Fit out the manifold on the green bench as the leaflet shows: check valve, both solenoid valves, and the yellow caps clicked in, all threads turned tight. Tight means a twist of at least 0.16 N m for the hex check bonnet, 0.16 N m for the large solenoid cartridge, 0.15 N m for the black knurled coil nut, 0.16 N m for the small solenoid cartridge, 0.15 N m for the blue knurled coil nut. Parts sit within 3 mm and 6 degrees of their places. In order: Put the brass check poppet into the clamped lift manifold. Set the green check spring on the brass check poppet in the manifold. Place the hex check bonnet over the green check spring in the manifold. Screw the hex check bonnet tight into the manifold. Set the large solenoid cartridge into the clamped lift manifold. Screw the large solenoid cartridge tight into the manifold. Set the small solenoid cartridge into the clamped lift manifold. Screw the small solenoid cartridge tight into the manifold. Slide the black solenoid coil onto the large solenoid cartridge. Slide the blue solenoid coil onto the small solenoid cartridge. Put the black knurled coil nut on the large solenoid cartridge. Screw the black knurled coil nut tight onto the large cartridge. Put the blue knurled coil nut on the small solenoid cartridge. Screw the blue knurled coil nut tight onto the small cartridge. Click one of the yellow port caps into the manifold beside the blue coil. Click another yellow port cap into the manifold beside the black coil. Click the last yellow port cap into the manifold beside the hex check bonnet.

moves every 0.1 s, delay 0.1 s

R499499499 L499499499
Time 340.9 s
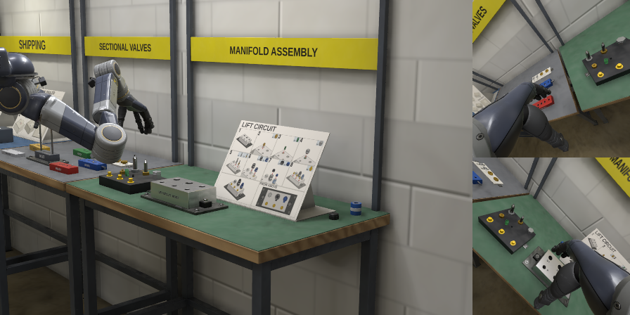C511 R411588803500600500558500581096t515488623i521606624m504606625r487607622l472604602e408584720 L321591875500600500442500419096t515512623i521394624m504394625r487393622l472396602e240583853

R499497499 L499497499
R499491499e500492501 L499491499e501492500
R499483499e500483500 L499484499e500483500
R499477499e501478501 L499477499e501478501
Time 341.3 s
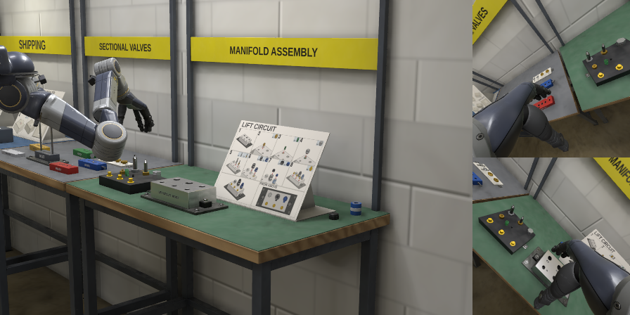C511 R411585803500600500558500581096t515488623i521606624m504606625r487607622l472604602e408582721 L321588875500600500442500419096t515512623i521394624m504394625r487393622l472396602e240581853

R499474499e502477503 L499474499e503477502
R499476499e501478502 L500476499e502478501
R499479499e500479501 L499479499e501479500
R499480499e500480501 L499479499e500480500
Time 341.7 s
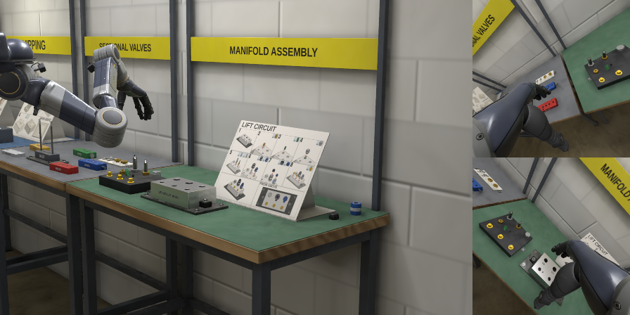C511 R411575803500600500558500581096t515488623i521606624m504606625r487607622l472604602e409572721 L321577875500600500442500419096t515512623i521394624m504394625r487393622l472396602e241571853

R499479499e500480501 L499479499e500480500
R499479499e500479501 L499479499e500479500
R499481499e499480500 L499481499e500480499
R499485499e498483498 L499486499e499483498
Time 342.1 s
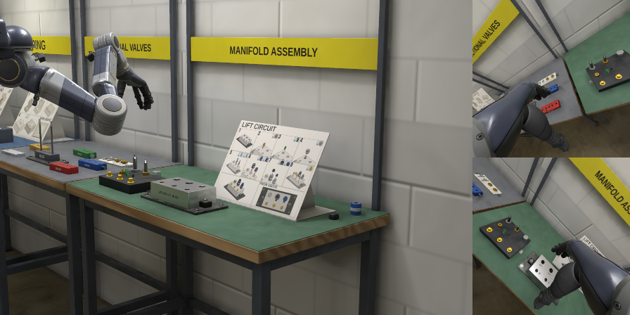C511 R411566803500600500558500581096t515488623i521606624m504606625r487607622l472604602e409563721 L321568875500600500442500419096t515512623i521394624m504394625r487393622l472396602e241562853

L499493499
hold
hold
hold
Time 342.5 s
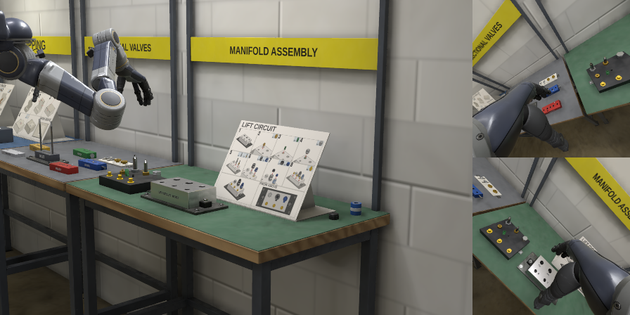C511 R411564803500600500558500581096t515488623i521606624m504606625r487607622l472604602e408559720 L321566875500600500442500419096t515512623i521394624m504394625r487393622l472396602e240558853

hold
hold
B502496500
B505490501
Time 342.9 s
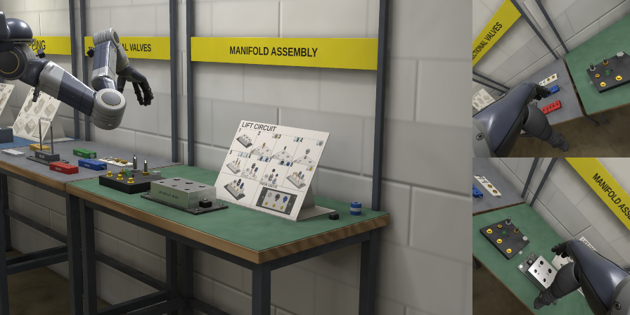C511 R411564803500600500558500581096t515488623i521606624m504606625r487607622l472604602e408559720 L321566875500600500442500419096t515512623i521394624m504394625r487393622l472396602e240558853

B509482502
B512474502
R505501498 B516466502
B519459503
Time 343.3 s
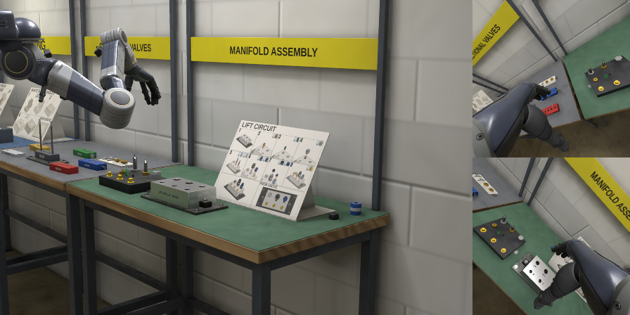C511 R420563803500600500558500582096t515488623i521606624m504606625r487607622l472604602e416559720 L329566874500600500442500418096t515512623i521394624m504394625r487393622l472396602e248558851

B522453503
B524449503
B526445504
B527441505
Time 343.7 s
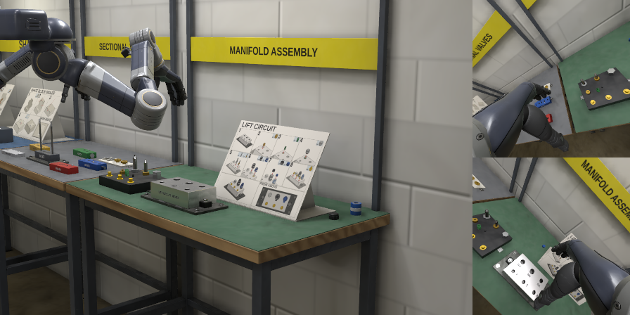C511 R443563799500600500557500582096t515488623i521606624m504606625r487607622l472604602e438559717 L352566870500600500443500418096t515512623i521394624m504394625r487393622l472396602e268558847

B529439505
B530438504
B529437504
B529438505
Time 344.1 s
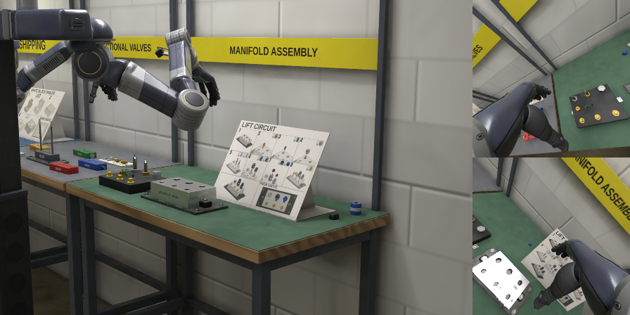C511 R472563796500600500556500583096t515488623i521606624m504606625r487607622l472604602e467559714 L379566866500600500444500417096t515512623i521394624m504394625r487393622l472396602e295558842

B528440505
B527443504
B525447504
B523452503
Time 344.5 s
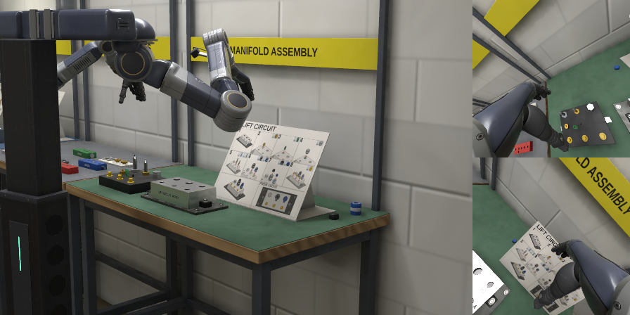C511 R499564793499600500555500584096t515488623i521606624m504606625r487607622l472604602e496559711 L406566861499600500445500416096t515512623i521394624m504394625r487393622l472396602e323558836

B520457503
B517463503
B514470502
B511478501
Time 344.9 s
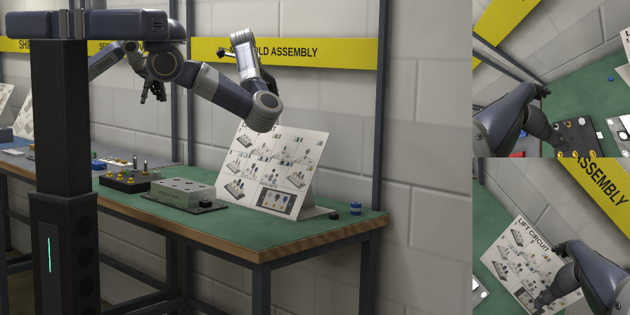C511 R519564792499600500554500584096t515488623i521606624m504606625r487607622l472604602e517559709 L425566859499600500446500416096t515512623i521394624m504394625r487393622l472396602e343558833

B507485501
hold
hold
hold
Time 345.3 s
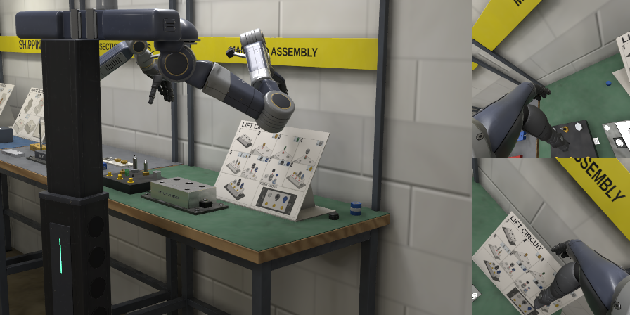C511 R524564791499600500554500584096t515488623i521606624m504606625r487607622l472604602e525559709 L430566858499600500446500416096t515512623i521394624m504394625r487393622l472396602e350558831

hold
hold
hold
hold
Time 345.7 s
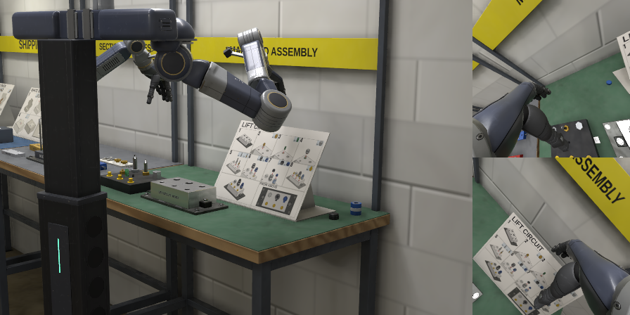C511 R523563791500600500554500584096t515488623i521606624m504606625r487607622l472604602e525559709 L429566858500600500446500416096t515512623i521394624m504394625r487393622l472396602e350558832

hold
hold
hold
hold
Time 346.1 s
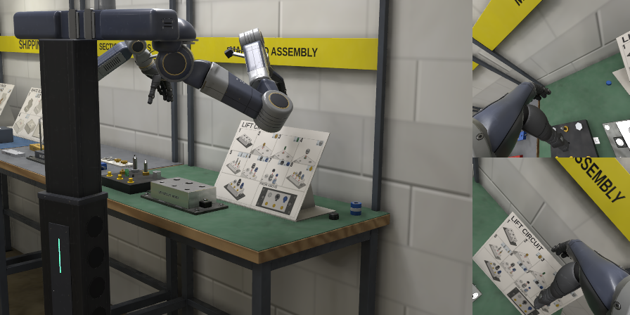C511 R524563791500600500554500584096t515488623i521606624m504606625r487607622l472604602e525559709 L429566858500600500446500416096t515512623i521394624m504394625r487393622l472396602e350558832

hold
Li501500500m501500500r500516501l500505502
Li502500500r500543492l502529507
Li502500500m502500500r502562465l506558491
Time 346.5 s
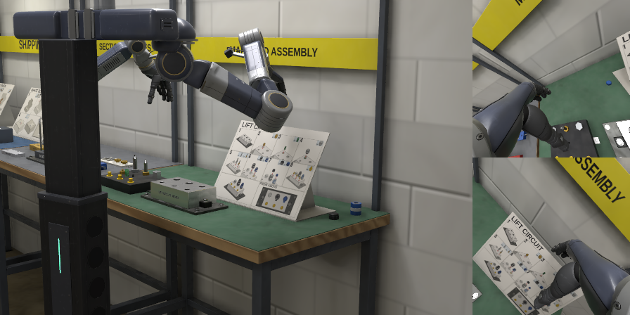C511 R524564791500600500554500584096t515488623i521606624m504606625r487607622l472604602e525559709 L429566858500600500446500416096t515512623i522395624m504394625r487403623l472399604e350558832

Lr503548448l507559463
Ll505533455
Ll501507466
Ll500500489
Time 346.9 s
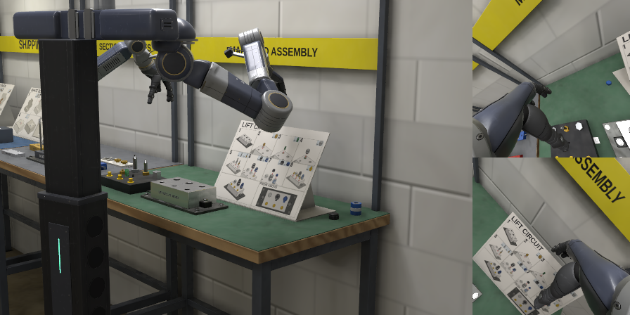C511 R523563791500600500554500584096t515488623i521606624m504606625r487607622l472604602e525559709 L429566858500600500446500416096t515512623i523394624m506394625r490460572l479462568e350558832

Lr500500495l500500495
hold
Ri501500500m501500500r500484501l500495502
Ri502500500r500456492l502471507
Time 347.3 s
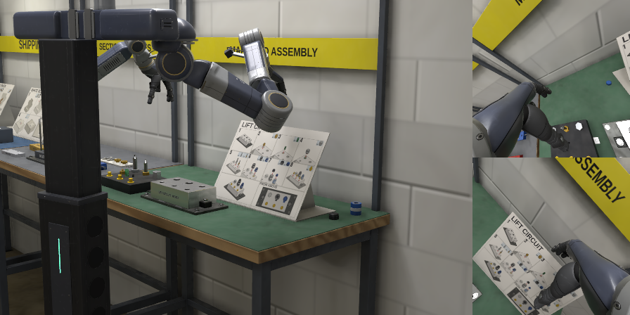C511 R523563791500600500554500584096t515488623i521606624m504606625r487606622l472604602e525559709 L429566858500600500446500416096t515512623i523394624m506394625r490460566l478461560e350558832

Rm502500500r502438465l506442491
Ri502500500r503452448l507441463
Rr502478457l505467455
Rl501493466
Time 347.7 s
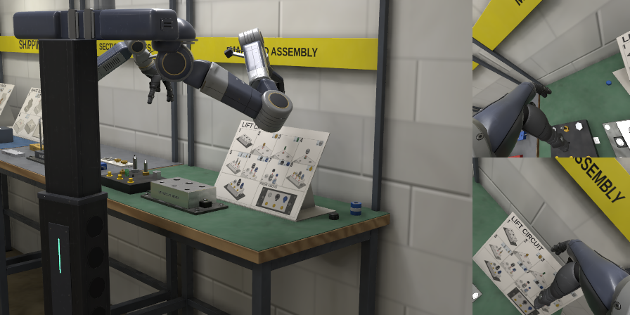C511 R523563791500600500554500584096t515488623i523605624m506606625r490540580l479539583e525559709 L429566858500600500446500416096t515512623i523394624m506394625r490460566l478461560e350558832

Rr500500495l500500489
Rr500500498l501500498 L499500499t500498501i501504501m500502500
Rr500500498l500500498 L497503501500497500500t500490501i501514501m500511500
Rr500500498l500500498 L493509503500492500500t500489501i500514501m500512500
